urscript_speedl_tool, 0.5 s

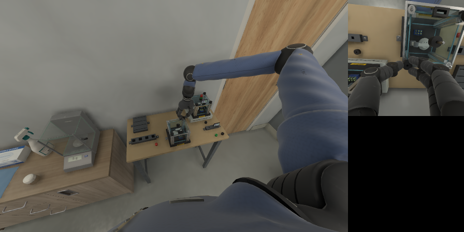R 78 693 609, -5 100 -1, -97 -5 -25, 11, tips 0 -17 175, 15 16 177, -15 16 177. Base. Head -14 48. Camera 857, 0 75 67, 100 0 0

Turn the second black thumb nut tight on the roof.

speedl(in_tool([0.006, 0.002, 0.001, 0.00, -0.10, 1.75]), a=5)
rq_move(255)
set_thumb([0.000, 0.000, 0.000])
set_index([0.000, 0.000, 0.000])
set_middle([0.000, 0.000, 0.000])
set_base([0.000, 0.000, 0.000])
set_head([0.00, 0.00])
